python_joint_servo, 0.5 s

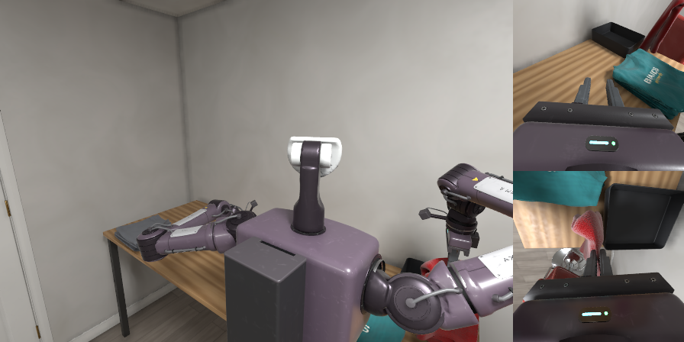R joints 150 52 -129 114 -81 29 -136, 454 -259 321, 16 3 -99, 97 17 16, 5. L joints 111 128 -108 128 -46 33 -124, 385 335 243, 61 -67 -42, -74 -67 -1, 29. Torso joints 713. Base. Camera -453 -280 779, 73 64 -24, 65 -76 0
right.servo_j([2.626, 0.902, -2.250, 1.981, -1.407, 0.513, -2.366])
right.gripper.move(0.005)
left.servo_j([1.932, 2.229, -1.880, 2.234, -0.809, 0.584, -2.157])
left.gripper.move(0.029)
torso.move(0.713)
base.move(0.000, 0.000, 0.000)

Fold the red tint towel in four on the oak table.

right.servo_j([2.517, 0.794, -2.297, 1.848, -1.343, 0.527, -2.367])
right.gripper.move(0.004)
